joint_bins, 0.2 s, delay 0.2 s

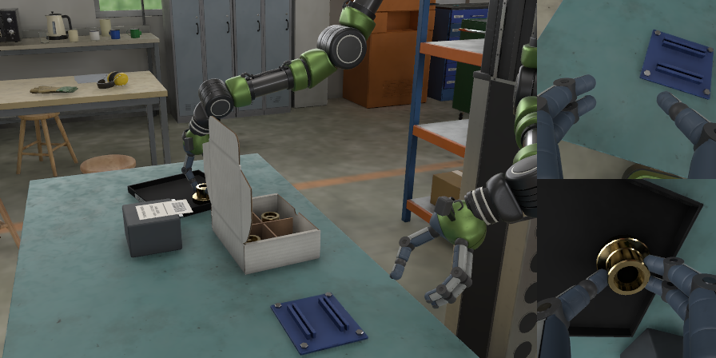R joints 6 24 54 -25 -56 -118, 634 -290 43, 0 17 -98, -56 82 15, 32, tips 0 -25 145, 12 25 146, -12 24 146. L joints 43 -9 92 59 -82 32, 479 387 99, 69 9 -71, 16 -99 4, 62, tips 0 40 145, 12 -39 147, -12 -39 147. Torso joints 816. Base. Camera 977 989 562, -35 -86 -36, -92 38 -1

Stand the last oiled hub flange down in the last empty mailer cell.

128 126 135 129 123 126 35 128 128 128 128 128 128 128 128 128 128 128 128 128 128 128 126 128 128 128 128 128 128 128 128 128 128 128 128 128
